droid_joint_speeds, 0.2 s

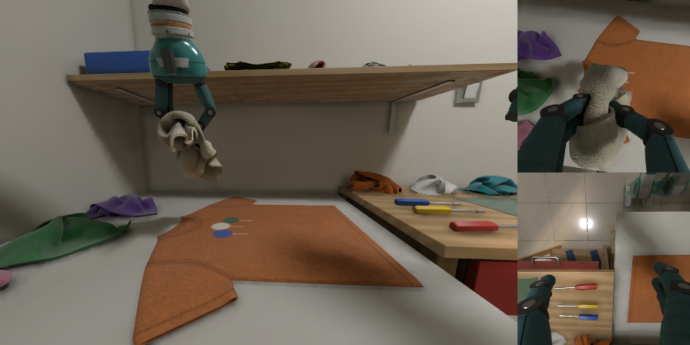R joints 17 113 30 116 117 -97 -49, 378 -364 1017, 1 -1 -100, 1 100 -1, 126, tips 0 -75 146, 12 74 147, -12 74 147. L joints 118 64 -66 110 -96 94 -16, 544 137 1004, 39 3 -92, 3 -100 -2, 7, tips 0 13 143, 12 -10 145, -12 -13 146. Torso joints 390. Base. Head 0 9. Camera 189 0 974, 99 0 -15, 0 -100 0

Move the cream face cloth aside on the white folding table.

[0.00, 0.00, 0.00, 0.00, 0.00, 0.00, 0.00, 0.00, 0.000, 0.000, 0.000, 0.000, 0.000, 0.000, 0.000, 0.000, 0.000, -0.09, 0.33, 0.07, 0.14, 0.06, 0.01, -0.14, 1.00, 0.000, 0.000, 0.000, 0.000, 0.000, 0.000, 0.000, 0.000, 0.000, 0.000, 0.000, 0.000, 0.00, 0.00, 0.00]
